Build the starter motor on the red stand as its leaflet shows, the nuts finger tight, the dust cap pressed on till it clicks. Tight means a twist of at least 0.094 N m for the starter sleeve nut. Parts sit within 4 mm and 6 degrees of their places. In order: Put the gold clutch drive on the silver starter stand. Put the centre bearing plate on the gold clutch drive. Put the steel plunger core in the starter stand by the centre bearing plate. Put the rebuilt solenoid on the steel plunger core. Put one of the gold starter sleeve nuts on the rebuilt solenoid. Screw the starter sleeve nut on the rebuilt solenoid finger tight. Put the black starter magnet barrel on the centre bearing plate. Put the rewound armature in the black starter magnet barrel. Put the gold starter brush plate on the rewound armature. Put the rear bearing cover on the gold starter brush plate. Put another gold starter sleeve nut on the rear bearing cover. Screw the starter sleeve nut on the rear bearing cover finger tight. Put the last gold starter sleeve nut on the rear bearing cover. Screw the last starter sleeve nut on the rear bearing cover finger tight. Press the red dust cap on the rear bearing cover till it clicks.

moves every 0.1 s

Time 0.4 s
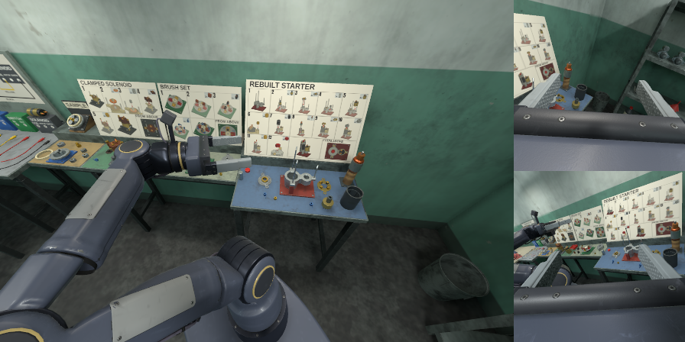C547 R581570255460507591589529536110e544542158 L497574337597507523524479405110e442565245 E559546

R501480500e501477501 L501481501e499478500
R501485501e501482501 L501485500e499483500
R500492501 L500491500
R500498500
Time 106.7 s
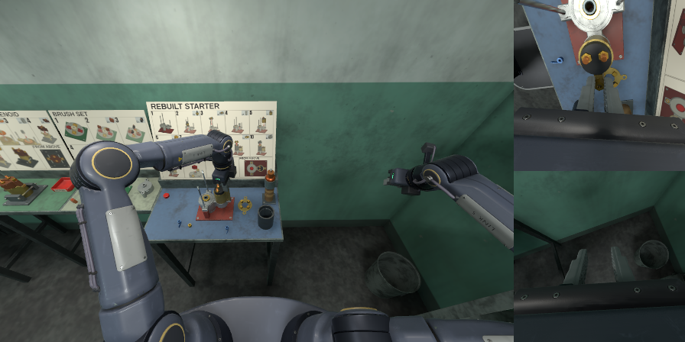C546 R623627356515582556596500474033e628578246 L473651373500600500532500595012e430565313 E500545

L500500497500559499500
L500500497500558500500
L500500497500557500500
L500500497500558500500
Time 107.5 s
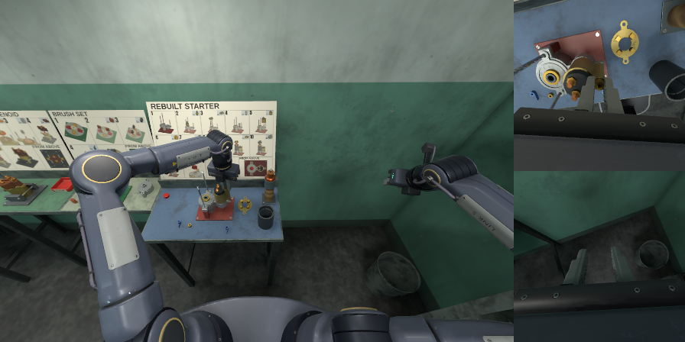C546 R623627356515582556596500474033e628578246 L473651373500600501593501463012e422574316 E500545

L499500497499557499500
L499500497499558500500
L499500497500558500500
L499500497500556500500
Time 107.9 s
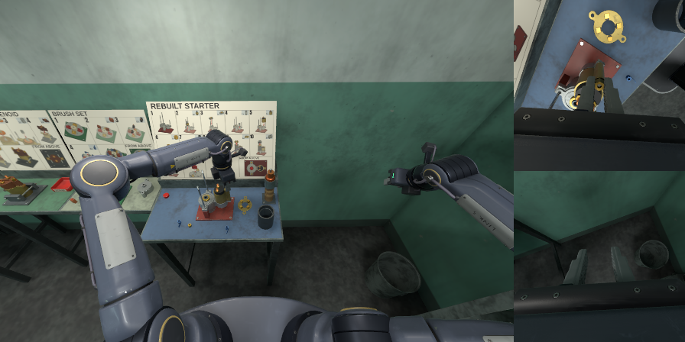C546 R623626356515582556596500474033e628578246 L474651373500600501537501407012e419578318 E500545

L499500497499556500500
L499500497499557500500
L499500498499557500500
L499500498500558500500
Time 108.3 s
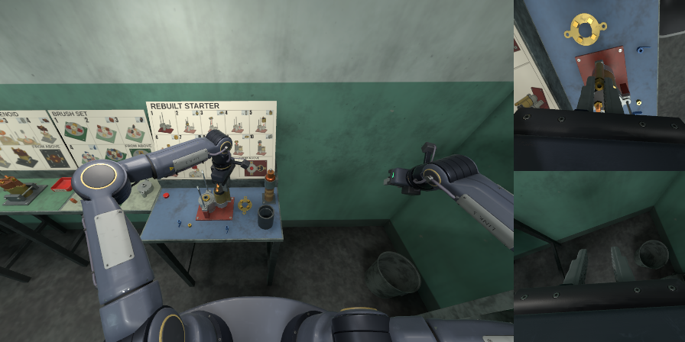C546 R623626356515582556596500474033e628578246 L474651373500600500459500409012e417583319 E500545

L499500498500557500500
L499500498500558500500
L499500498500558500500
L499500498500558500500
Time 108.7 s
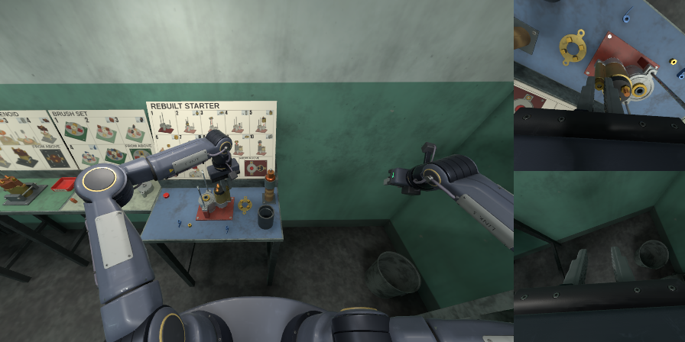C546 R623626356515582556596500474033e628578246 L474651373500600500410501456012e415586320 E500545

L499500498500554500510
L499500498500535500509
hold
L499500498500503500500
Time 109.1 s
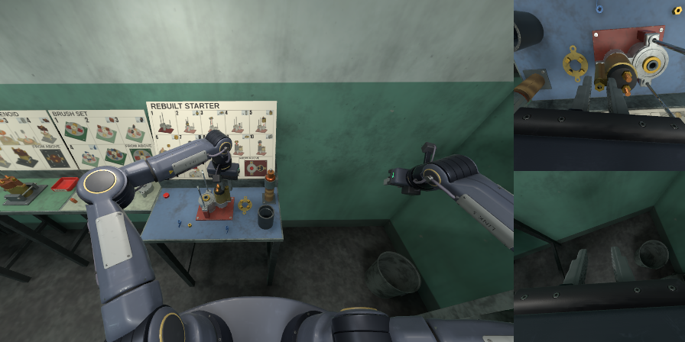C546 R623626356515582556596500474033e628578246 L474651373501600500401501515021e415589321 E500545

L499500499500497500500
L499500500500478500500e501501501
L499499500500457500500
L499499499500445500500
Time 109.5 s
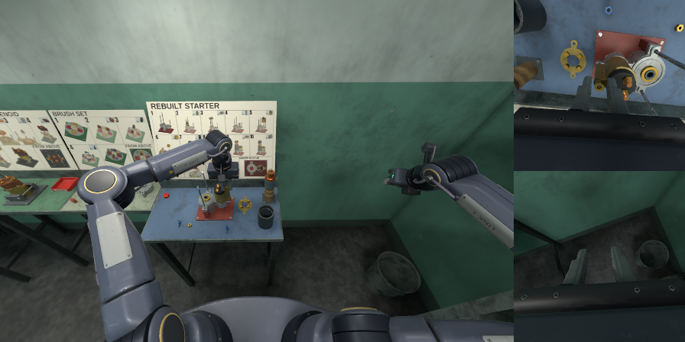C546 R623626356515582556596500474033e628578247 L474652373500600500401500487021e415588321 E500545

L499499499500443500500
L500499499500443500500
L500499499500444500500
L499499499500443500500
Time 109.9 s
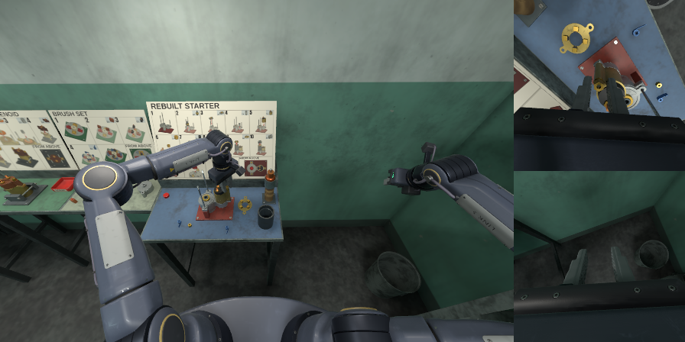C546 R623626356515582556596500474033e628578247 L474652373500600500433500426021e417584320 E500545

L499500499500443500500
L499499499500443500500
L499499499500444500500
L499499499500442499500
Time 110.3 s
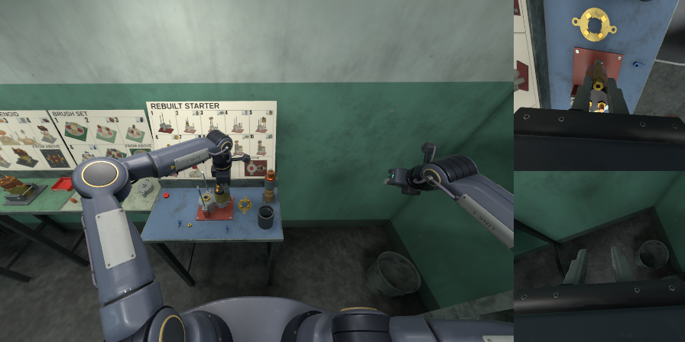C546 R623626356515582556596500474033e628578247 L474652373500600500507500400021e419579318 E500545

L499499499500443500500e504493498
L499499499500443500500
L500499499500443500500
L499499499501442500500
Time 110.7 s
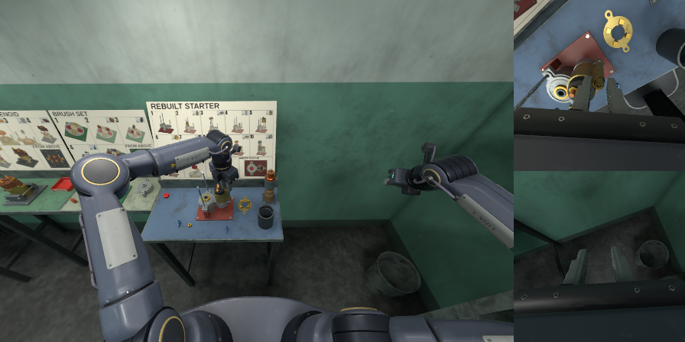C546 R623626356515582556596500474033e628578247 L473652373500600500583500445021e421575317 E500545

L499500499500444500500
L499499499500443500500
L500499499500444500500
L500499499500444500500
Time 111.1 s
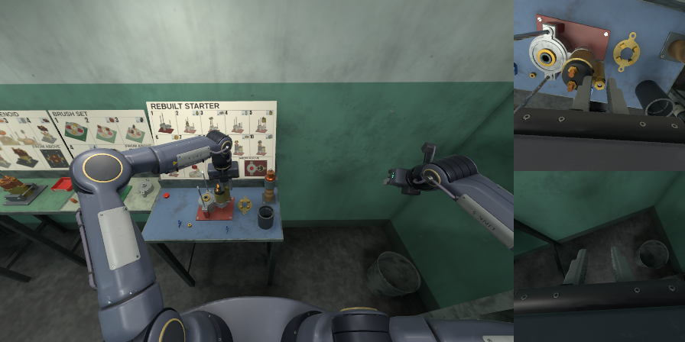C546 R623626356515582556596500474033e628578247 L474652373500600500598500521021e424571316 E500545

L499499499500443500500
L499499499500443500500
L499500499500444500500
L499499499500443500500
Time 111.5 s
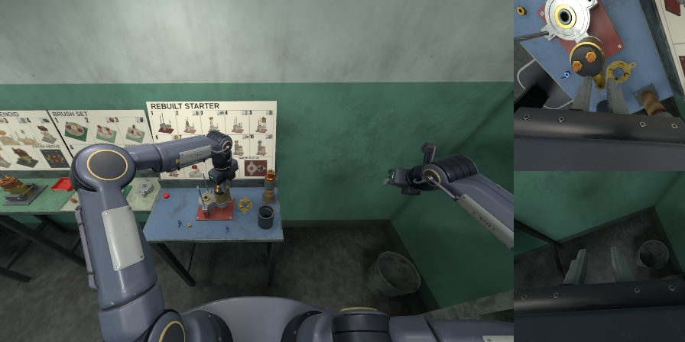C546 R623626356515582556596500474033e628578247 L473652373500600500552500585021e428567314 E500545

L499499499500443500500
L499499499500443500500
L499500499500448500500
L499499499500466500500
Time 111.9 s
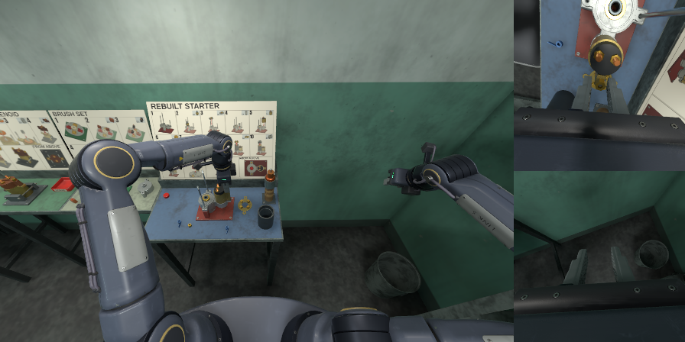C546 R623626356515582556596500474033e628578247 L473652373500600500476500597021e433563312 E500545

L499499499500487500500
hold
L499500499500500500479
hold
hold
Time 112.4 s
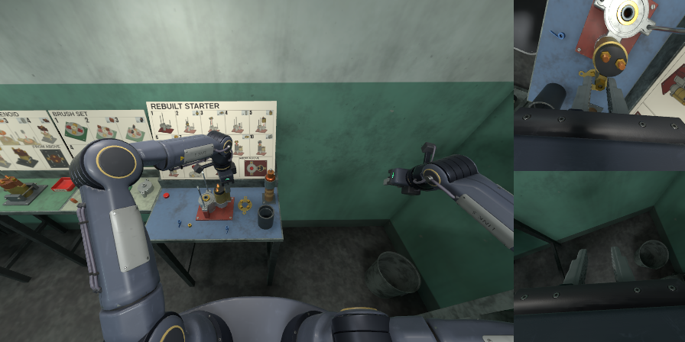C546 R623626356515582556596500474033e628578247 L473652373500600500465500594021e434562312 E500545

hold
hold
hold
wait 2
L500499498499523500500
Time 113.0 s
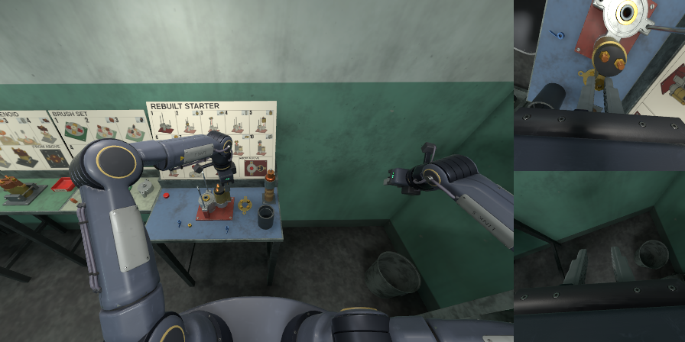C546 R623626356515582556596500474033e628578246 L473652373500600501465500594012e434562312 E500545

L500499498499546500500
L500499498500557500500
L500499498500558499500
L500499498500559499500
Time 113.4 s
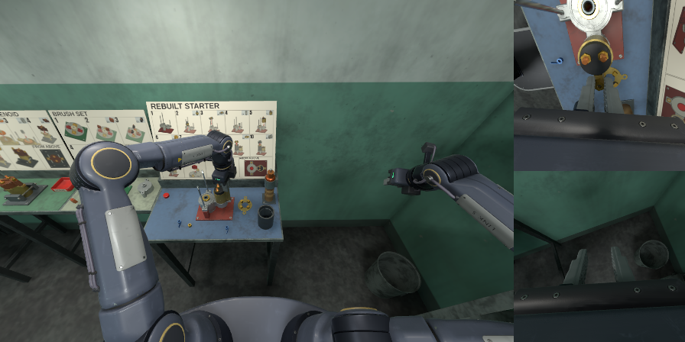C546 R623626356515582556596500474033e628578246 L473652373500600500534500594012e430566313 E500545

L500499497500560500500
L500499497500559500500
L500499497500559500500
L499499497499559500500
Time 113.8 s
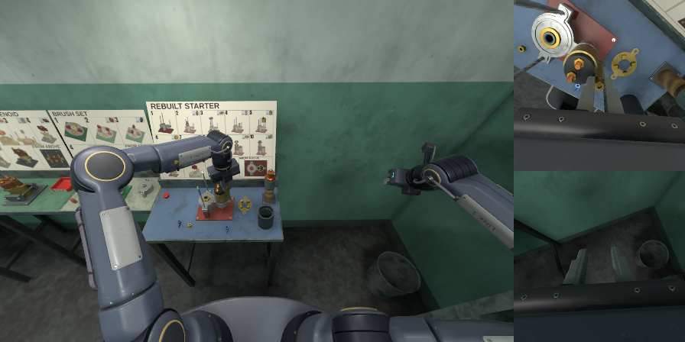C546 R623626356515582556596500474033e628578246 L473652373500600501592500539012e426569315 E500545

L499499497499559500500
L499499497499560500500
L499499497499559500500
L499499497499560500500
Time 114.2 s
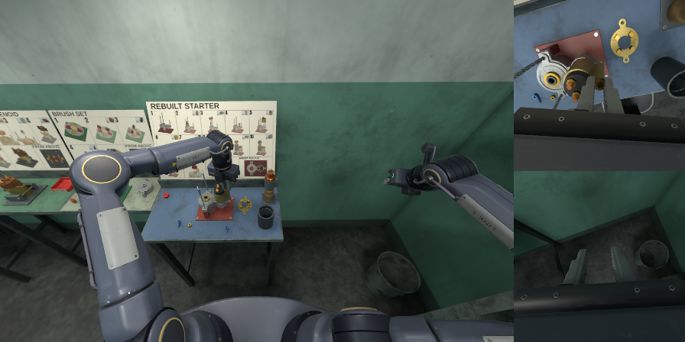C546 R623626356515582556596500474033e628578246 L474652373500600500591500458012e422574316 E500545

L499499497499559500500e491516505
L499499497499559500500
L499499497499558500500
L499499497500559500500
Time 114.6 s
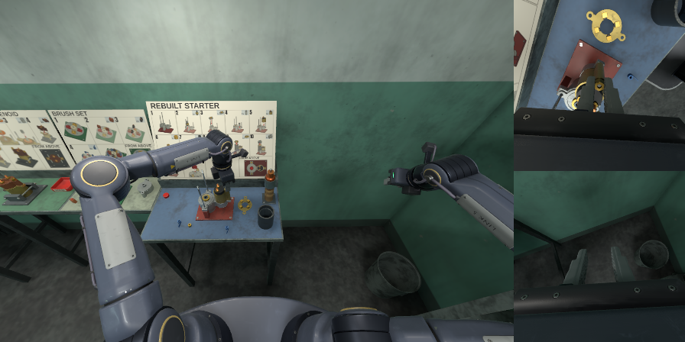C546 R623626356515582556596500474033e628578246 L474652373500600500532500405012e419579318 E500545

L499499497500560500500
L499499497499560500500
L499499498499560500500
L499499498499559500500
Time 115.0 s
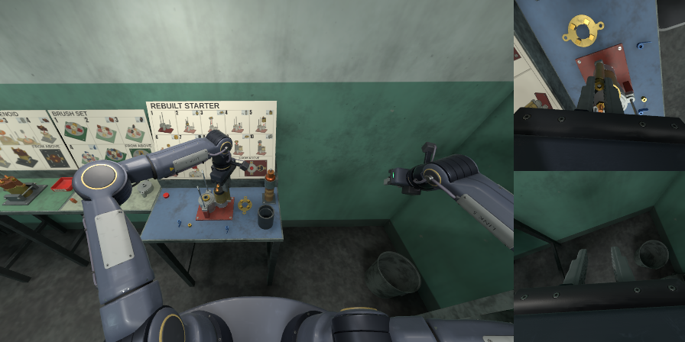C546 R623626356515582556596500474033e628578246 L474652373500600500451500413012e417583319 E500545

L499499498500558500500
L499499498500558500500
L499499498500557500500
L499499498500551500500
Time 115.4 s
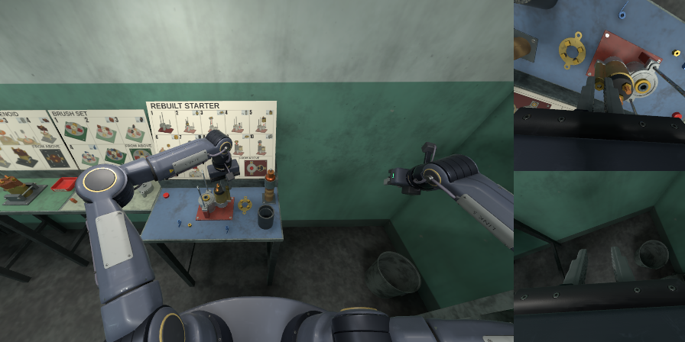C546 R623626356515582556596500474033e628578246 L474652373500600500406500467012e415587320 E500545

L499499498500544500500
L499499498500535500500
L499499498500528500500
L499499498500517500500e499507503
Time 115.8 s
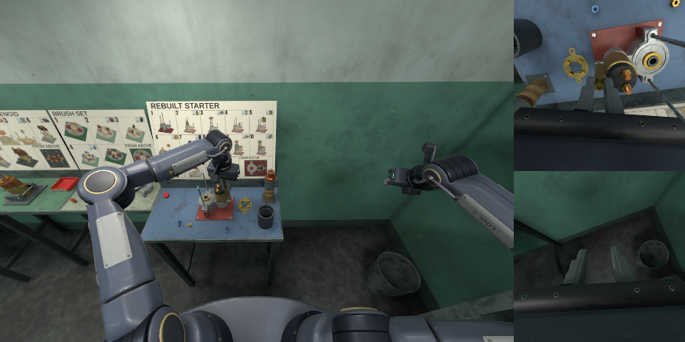C546 R623626356515582556596500474033e628578246 L474652373500600500403500523013e414589321 E500545

hold
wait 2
L500499499500501500510
L500499499500501500508
hold
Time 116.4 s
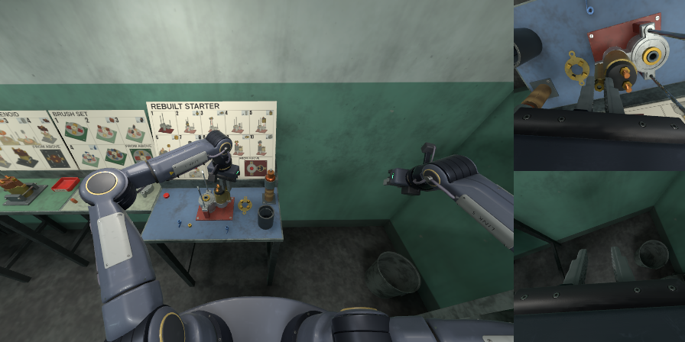C546 R623627356515582556596500474033e628578247 L473652373500600500406500533013e414591321 E500545

hold
hold
hold
L499499499500496500500
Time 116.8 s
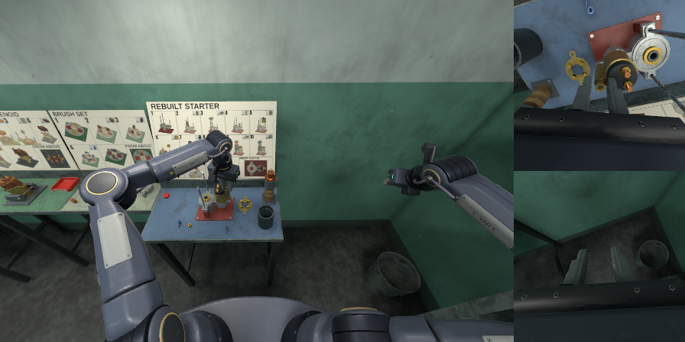C546 R623627356515582556596500474033e628578247 L474652373500600500406500533021e414591321 E500545

L499499499500478500500
L499498499500458500500
L499498499500448500500
L499497499500446500500
